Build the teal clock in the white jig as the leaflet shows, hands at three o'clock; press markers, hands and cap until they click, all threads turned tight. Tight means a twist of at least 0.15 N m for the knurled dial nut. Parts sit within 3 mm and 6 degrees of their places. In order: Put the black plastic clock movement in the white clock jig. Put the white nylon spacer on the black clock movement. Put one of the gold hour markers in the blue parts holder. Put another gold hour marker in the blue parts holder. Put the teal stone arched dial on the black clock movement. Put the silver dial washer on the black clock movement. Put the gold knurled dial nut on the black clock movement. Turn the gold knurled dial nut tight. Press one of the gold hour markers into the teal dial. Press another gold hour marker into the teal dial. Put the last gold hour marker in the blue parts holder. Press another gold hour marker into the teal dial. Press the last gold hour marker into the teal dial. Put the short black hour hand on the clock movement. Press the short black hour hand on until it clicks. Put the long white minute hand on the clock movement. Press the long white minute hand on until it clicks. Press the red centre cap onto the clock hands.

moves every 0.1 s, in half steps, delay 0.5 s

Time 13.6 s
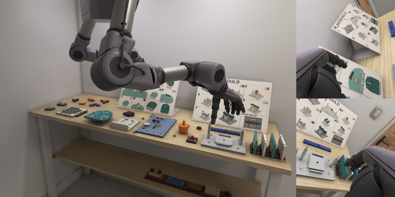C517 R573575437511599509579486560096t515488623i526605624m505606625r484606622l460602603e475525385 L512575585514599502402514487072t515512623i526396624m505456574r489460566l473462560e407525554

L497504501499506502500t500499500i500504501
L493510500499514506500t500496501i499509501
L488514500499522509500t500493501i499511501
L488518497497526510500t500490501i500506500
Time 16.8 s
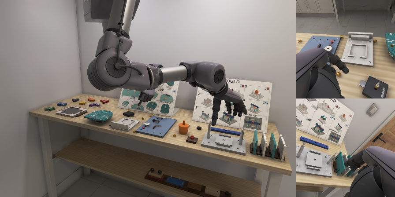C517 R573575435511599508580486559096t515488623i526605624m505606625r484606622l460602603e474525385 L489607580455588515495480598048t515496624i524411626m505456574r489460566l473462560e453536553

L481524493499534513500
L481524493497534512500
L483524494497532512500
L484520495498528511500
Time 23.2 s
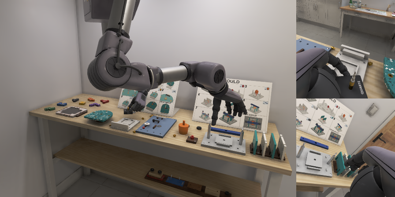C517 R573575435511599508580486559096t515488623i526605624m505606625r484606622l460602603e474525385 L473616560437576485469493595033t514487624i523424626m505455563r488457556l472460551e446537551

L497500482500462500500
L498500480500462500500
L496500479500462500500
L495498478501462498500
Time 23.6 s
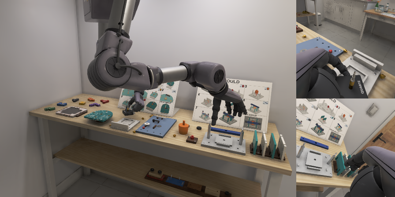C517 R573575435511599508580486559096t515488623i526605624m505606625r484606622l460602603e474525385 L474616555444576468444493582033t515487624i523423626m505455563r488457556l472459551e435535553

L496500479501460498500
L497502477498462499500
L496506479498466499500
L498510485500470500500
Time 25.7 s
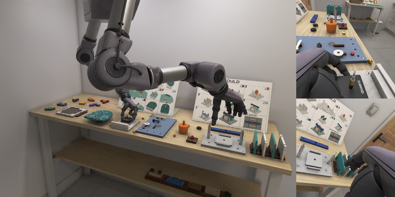C517 R573575435511599508580486559096t515488623i526605624m505606625r484606622l460602603e474525385 L473623543476576440405493529033t515487624i523423626m505455563r488457556l472459551e414529549

Lt504477496i498523494
Lt501492500i499508499
Lt500501500i500499500
hold
Li500499500
L500502500t501500500i500499500
Lt500502500i500496500
Lt501505500i501492500m500501503r500501503l500501502
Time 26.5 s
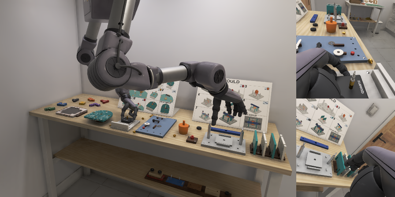C517 R573575435511599508580486559096t515488623i526605624m505606625r484606622l460602603e474525385 L473623543476576440405494529035t515489624i523423626m505455563r488457556l472459551e414529549

Lt500507500i501489500m500501506r500502506l500501504
Lt500505500i501493500r500503507l500501504
Lm500500506r500502506l500501505
Lt500499500m500500506r500501504l500501504
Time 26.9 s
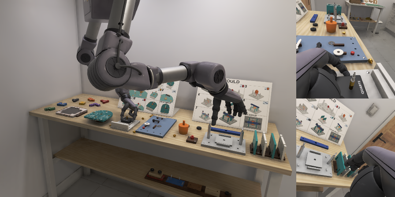C517 R573575435511599508580486559096t515488623i526605624m505606625r484606622l460602603e474525385 L473623543476577440405493529038t515491624i523421626m505455563r488457556l472459551e414529549

Lt500499500r500500503l500501504
Ll500501503
hold
hold
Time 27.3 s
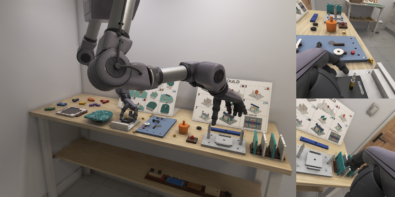C517 R573575435511599508580486559096t515488623i526605624m505606625r484606622l460602603e474525385 L473623543476577440405493529048t515497624i524411626m505456569r489460563l473461555e414529549

L500490500
L500476500
L500464500
L500460500
L500462500
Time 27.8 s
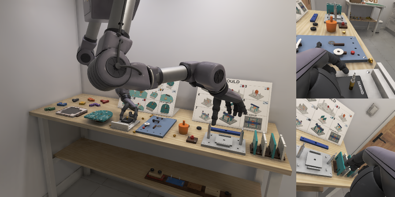C517 R573575435511599508580486559096t515488623i526605624m505606625r484606622l460602603e474525385 L473623543476577440405493529047t515496624i524411626m505456574r489460566l473462560e414529549

L500468500
L500482500
hold
hold
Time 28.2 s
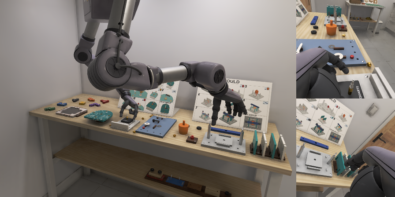C517 R573575435511599508580486559096t515488623i526605624m505606625r484606622l460602603e474525385 L473616543476577441405493529047t515496624i524411626m505456574r489460566l473462560e409527550

hold
Li500499500
Lt500504501i501495501
Lt500510500i501489500
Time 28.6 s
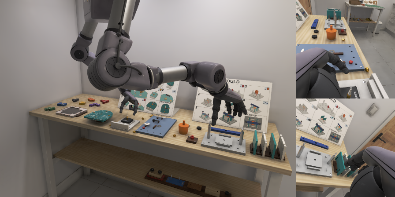C517 R573575435511599508580486559096t515488623i526605624m505606625r484606622l460602603e474525385 L473612543476577440405493529047t515496624i524411626m505456574r489460566l473462560e406525551

Lt500514499i501487499
Lt500512498i501490498
hold
hold
Li500499500
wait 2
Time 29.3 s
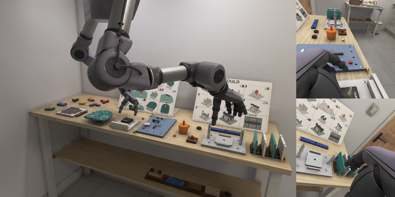C517 R573575435511599508580486559096t515488623i526605624m505606625r484606622l460602603e474525385 L473612543476577440405493529068t515509624i526398625m505456574r489460566l473462560e406525551

hold
hold
L507492497502504497500t500493501i499505501
L513486494506510494500t500490501i499509501
L520480491509516489500t500488501i499511501
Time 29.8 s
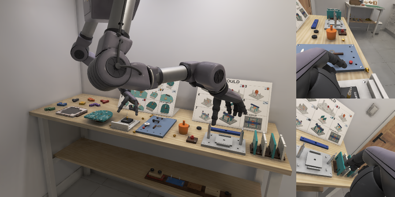C517 R573575435511599508580486559096t515488623i526605624m505606625r484606622l460602603e474525385 L473612543476577440405493529072t515512623i526395625m505456574r489460566l473462560e406525551

L525478489511520486500t500489499i499511500
L529484487514522485500t500489493i499510495
L533494485514524485500t500489488i499511490
L531504484514526485500t500489486i499510487
L533512485515526483500t500493491i499509488
L532516486515524483500t500496495i500503493
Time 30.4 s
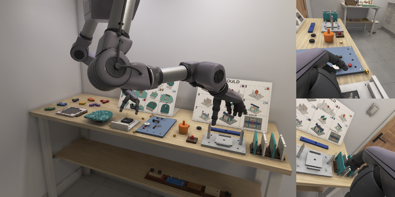C517 R573575435511599508580486559096t515488623i526605624m505606625r484606622l460602603e474525385 L476609542476581446407497537055t515501624i525406626m505456574r489460566l473462560e406525549

L533518485515526483500t500499500i500501499
L533520485515526483500t500495499i500503499r500500499l500500499
L533520485516526481500t500500499i500502500r500500501l500501500
L530518485515526483500t500499500i500501500r500500501
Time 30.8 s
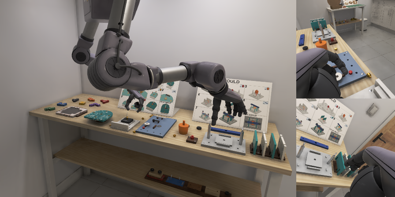C517 R573575435511599508580486559096t515488623i526605624m505606625r484606622l460602603e474525385 L483608539477589460416503553033t515486611i524421614m505456574r489460566l473462560e412530542

L530518485516524484500t500501500i500499500r500500501
L532518486516524484500
L530518485515524483500l500499500
L526518488514524485500
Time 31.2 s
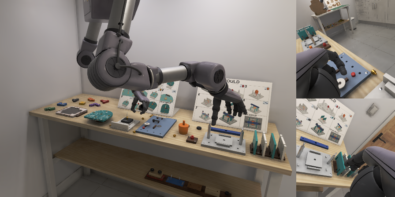C517 R573575435511599508580486559096t515488623i526605624m505606625r484606622l460602603e474525385 L490613536483595473428506569027t515482609i523425610m505456574r489460565l473462559e421534534

L523516488513522487500i500501500
L520512491509516489500
L513508494507510492500
L507504497505506496500
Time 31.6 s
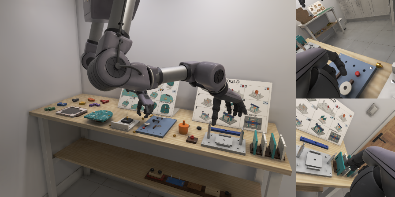C517 R573575435511599508580486559096t515488623i526605624m505606625r484606622l460602603e474525385 L497617534491599487443506582027t515483609i524425610m505456574r489460566l473463560e428536526

hold
hold
L500510500
L499520497
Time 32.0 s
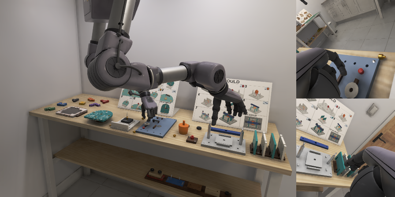C517 R573575435511599508580486559096t515488623i526605624m505606625r484606622l460602603e474525385 L502620532500600496456504590027t515483609i523425610m505456574r489460566l473462560e433536522

L501520498
L500516500500498500500
L500514500
L500512500
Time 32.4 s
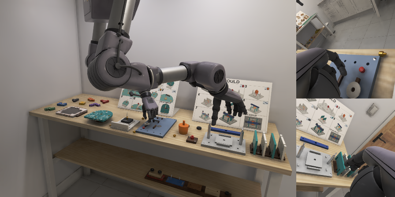C517 R573575435511599508580486559096t515488623i526605624m505606625r484606622l460602603e474525385 L503621532501600497457503590027t515483609i523425610m505456574r489460566l473462560e434536522

L502508501
hold
hold
Lt500497500i500502500
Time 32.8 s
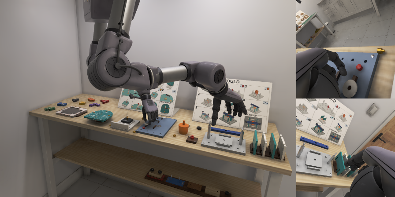C517 R573575435511599508580486559096t515488623i526605624m505606625r484606622l460602603e474525385 L502625531501600497457503590027t515483609i523425610m505456574r489460566l473462560e435537523

Lt500494500i499505500
Lt500494500
Li499505500
Lt500498500i499505500
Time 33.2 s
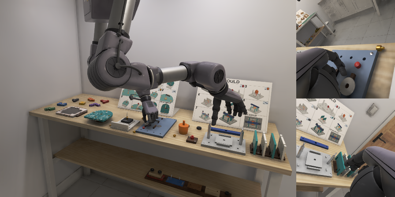C517 R573575435511599508580486559096t515488623i526605624m505606625r484606622l460602603e474525385 L503626532501600497457503590027t515483609i523425610m505456574r489460566l473462560e436537523

Li499505500
Lt500498500i500505500
Lt500500499i500501500
Lt500499499i500502499r500500499l500500499
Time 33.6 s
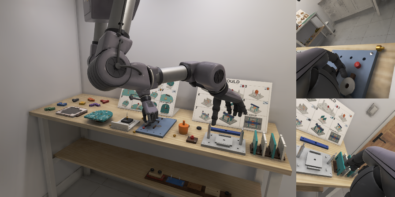C517 R573575435511599508580486559096t515488623i526605624m505606625r484606622l460602603e474525385 L503626532501600497457503590019t515477609i523431610m505456574r489460566l473462560e436537523

Lt501497498i500503498m500500497r500500497l500500497
hold
Lt500496499i499505498m500500497r500500497
Lm500500497r500500497l500500498
Lm500500497r500500497l500500498
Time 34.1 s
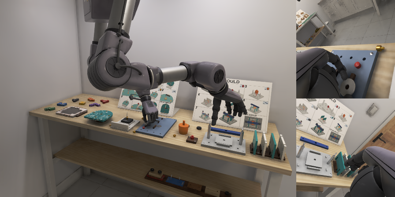C517 R573575435511599508580486559096t515488623i526605624m505606625r484606622l460602603e474525385 L503626532501600497457503590016t515476608i523435610m505456574r489460566l473462559e436537523

Li500504499m500500497r500500497l500500498
L500500500m500500497r500500497l500500498
L500494500
L500488500m500500497r500499498l500499498
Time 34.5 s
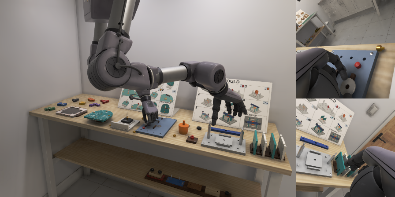C517 R573575435511599508580486559096t515488623i526605624m505606625r484606622l460602603e474525385 L503626532501600497457503590014t515475608i522436609m505456571r489460563l473462557e436537523

L500482500
L498476499
L489470503500502500500
L473462510
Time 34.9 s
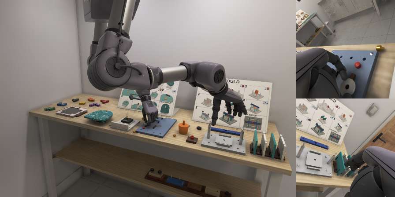C517 R573575435511599508580486559096t515488623i526605624m505606625r484606622l460602603e474525385 L503626532501600497457503590013t515474608i522436609m505456566r489460559l473462554e435537523

L448460517500504500500
L425464525499504502500
L415466528499506502500
L417466529500506500500
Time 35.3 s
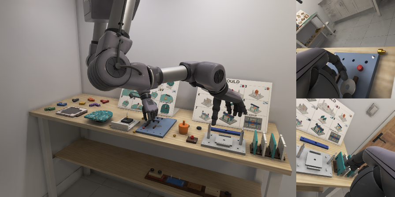C517 R573575435511599508580486559096t515488623i526605624m505606625r484606622l460602603e474525385 L502622532501600497457503590013t515474608i522436609m505456564r488459558l473461553e432536522

L425472525500506500500
L437482520
L458500515497502501500
L479516508
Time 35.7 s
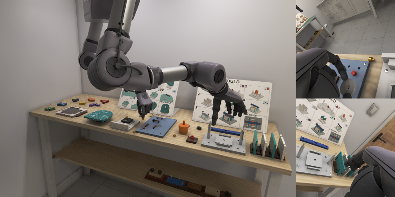C517 R573575435511599508580486559096t515488623i526605624m505606625r484606622l460602603e475525385 L490613536500600497459503591013t515474608i522436609m505456564r488459558l473461553e417532526

L491516504
hold
L500500500
hold
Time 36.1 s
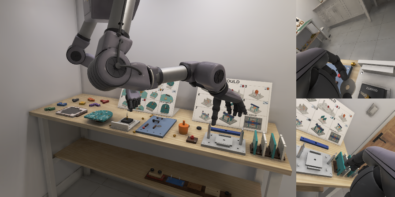C517 R573575436511599508580486559096t515488623i526605624m505606625r484606622l460602603e474525385 L475608541500600498463502593013t515474608i522436609m505456564r488459558l473461553e404526535

L500502500502500501500
L503508499502500504500
L504514498504500505500
L503520499
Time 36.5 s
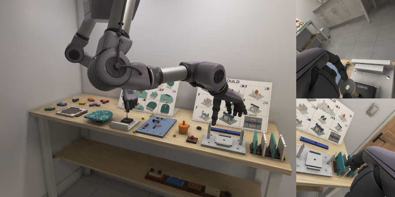C517 R573575435511599508580486559096t515488623i526605624m505606625r484606622l460602603e474525385 L473610541500600496463503593013t515474608i522436609m505456564r488459558l473461553e404525536

L498524499
L500524500
L502520501
L500516500
L498514499
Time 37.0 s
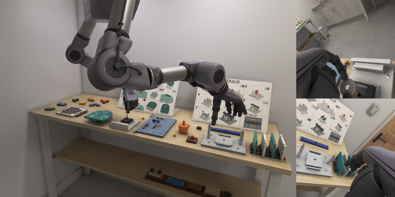C517 R573575435511599508580486559096t515488623i526605624m505606625r484606622l460602603e474525385 L473613541498600499463501593013t515474608i522436609m505456564r488459558l473461553e406527533

hold
hold
hold
L500508500501500503500
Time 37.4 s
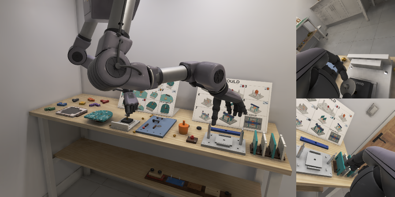C517 R573575435511599508580486559096t515488623i526605624m505606625r484606622l460602603e474525385 L473617541498600499463500593013t515474608i522436609m505456564r488459558l473461553e408528533

L500518500
L502522501
L500520500
L500512500
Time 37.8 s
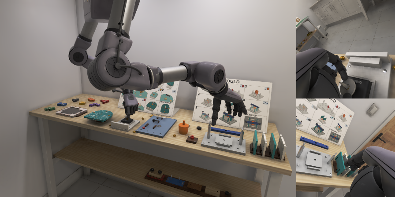C517 R573575435511599508580486559096t515488623i526605624m505606625r484606622l460602603e474525385 L473619541498600499463500593013t515474608i522436609m505456564r488459558l473461553e409529533

hold
hold
Lt501498500i500503499r500499500l500499500
Lt500499500i500501500
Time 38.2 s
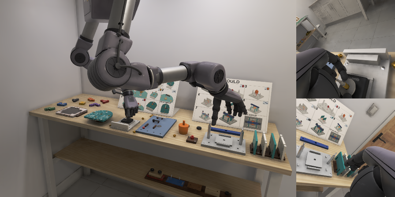C517 R573575436511599508580486559096t515488623i526605624m505606625r484606622l460602603e474525385 L473623541496600499463500593013t515474608i522436609m505456564r488459558l473461553e412530532

L500500500499500502500t500501500i500499500r500501500l500501500
Lr500501500l500501500
Lt500501500i500499500
Lt500502500i500498500
Lt500503500i500497500
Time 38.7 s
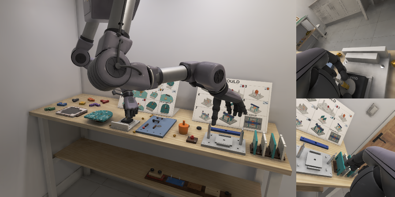C517 R573575435511599508580486559096t515488623i526605624m505606625r484606622l460602603e474525385 L473623541496600499463500593013t515474608i522436609m505456564r488458558l472461552e412530532

Lt500507501i501492500m500500503r500500502l500500502
Lt500505500m500500506r500501505l500501504
Lm500501507r500501506l500501505
Li500498500m500500506r500500505l500501504
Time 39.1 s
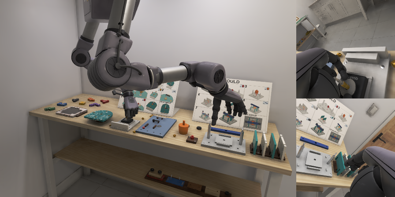C517 R573575435511599508580486559096t515488623i526605624m505606625r484606622l460602603e474525385 L473623541496600499463500593015t515475608i523435609m505456564r488459558l473461553e412530533

Li500499500m500500504r500500504l500500503
hold
hold
Lm500500501
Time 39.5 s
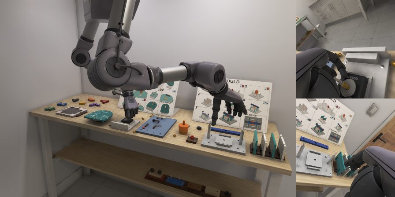C517 R573575435511599508580486559096t515488623i526605624m505606625r484606622l460602603e474525385 L473623541496600499463500593024t515481609i523428610m505456568r489460561l473462555e412530533

L500494500
L500482500
L500468500
L500458500
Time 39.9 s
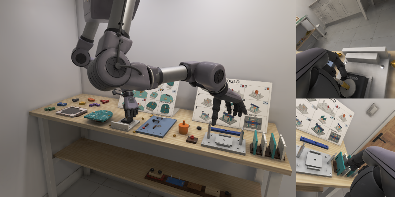C517 R573575435511599508580486559096t515488623i526605624m505606625r484606622l460602603e474525385 L473623541496600499463500593025t515482608i523426610m505456574r489460566l473462559e412530533

L500450500
L500442500
L497446501
L500458500
L500474500
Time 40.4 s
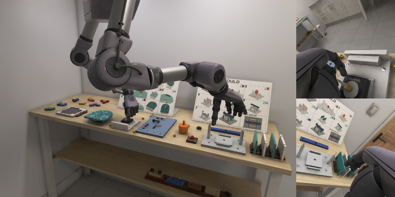C517 R573575435511599508580486559096t515488623i526605624m505606625r484606622l460602603e474525385 L473618541496600499463500593025t515482608i523426610m505456574r489460566l473462559e409529533

hold
hold
hold
hold
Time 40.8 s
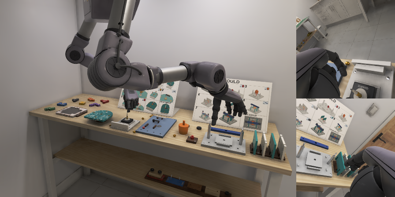C517 R573575435511599508580486559096t515488623i526605624m505606625r484606622l460602603e474525385 L473607541496600499463499593025t515482608i523426610m505456574r489460566l473462559e404526534

Lt500500501i500499502
Lt500504508i500492510
Lt500515514i501481515
Lt500526513i502476512
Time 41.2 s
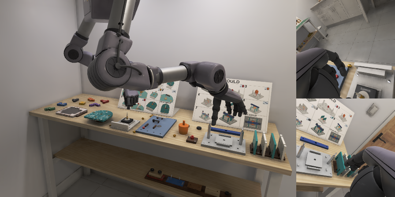C517 R573575435511599508580486559096t515488623i526605624m505606625r484606622l460602603e474525385 L473605541496600499463500593026t515482609i523426610m505456574r489460566l473462559e403525534

Lt501524507i502481505
hold
Li501494500
Lt500503500
Li500498500
hold
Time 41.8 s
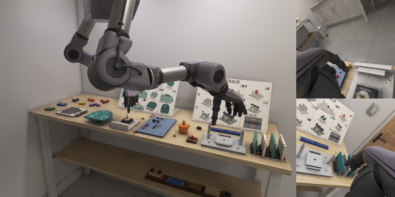C517 R573575435511599508580486559096t515488623i526605624m505606625r484606622l460602603e474525385 L473605541496600499463500593062t515505624i525401625m505456574r489460566l473462559e403525534

hold
B498499499
B495498497
B494497496
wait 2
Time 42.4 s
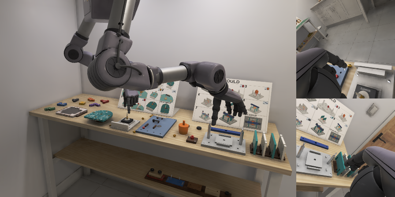C517 R573575435511599508580486559096t515488623i526605624m505606625r484606622l460602603e474525385 L473605541496600499463500593071t515512623i526395625m505456574r489460566l473462559e403525534

hold
hold
L497500498500502500500t500495501i500501500
L494500499499504497500t500492501i500504501
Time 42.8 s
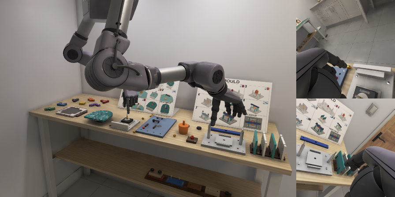C517 R571575433511599508580486558096t515488623i526605624m505606625r484606622l460602603e472525383 L472605540496600499464500593071t515512623i526395625m505456574r489460566l473462559e402525533

L489502498499504495500t499489501i499507501
L487502499499506495500t499489500i499509500
L486502496499506495500t500489500i499510500
L484504495499508495500t500489500i499510500
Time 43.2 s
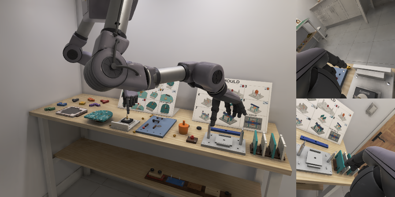C517 R571575433511599508580486558096t515488623i526605624m505606625r484606622l460602603e472525383 L472605540496600499464500593071t515512623i526395625m505456574r489460566l473462559e402525533

L480506495499510495500t500489500i499510500
L479508497500510493500t500489500i499511500
L477510496498510492500t500489500i499511500
L475512494498510492500t500490500i499511500
